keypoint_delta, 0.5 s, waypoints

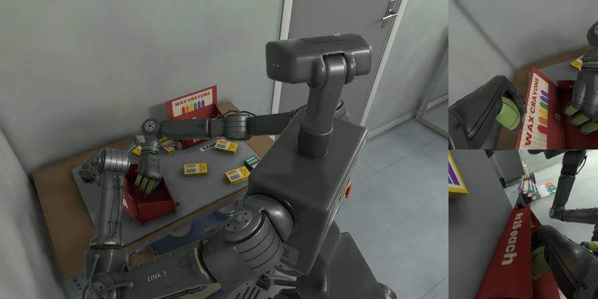R -262 875 741, -40 80 -45, 45 -26 -85, 0, tips 21 44 80, 17 48 125, 6 43 75, -10 41 66, -22 39 59. L -350 751 693, -5 98 18, 81 14 -57, 0, tips 21 -44 80, 17 -47 124, 6 -44 74, -10 -40 66, -22 -38 60. Base. Camera 902, 0 67 74, 100 0 0

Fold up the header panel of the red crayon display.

R499512499504502502504503502t501501501i501498499m500500500r500500500l500499500 L548493524501500500501501500t500500500i499499500m500500500r500501501l500500500 B500500500
